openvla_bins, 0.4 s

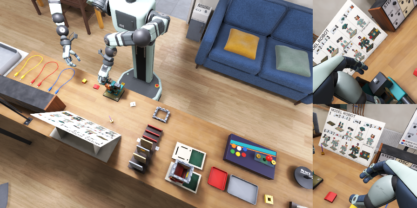R -528 -275 1166, 48 58 66, -40 81 -42, 36, tips 13 15 105, 19 64 105, 5 63 106, -8 34 55. L -344 -168 1162, -13 43 89, 42 -79 45, 64, tips 12 -1 105, 20 -77 106, 5 -78 105, -9 -34 56. Base. Camera 1154, 6 -45 -89

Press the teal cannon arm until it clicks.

128 128 128 128 128 128 115 128 128 128 128 128 128 128 128 128 128 128 128 118 148 112 130 130 127 202 128 128 128 128 128 128 128 128 128 128 128 128 128 128 128
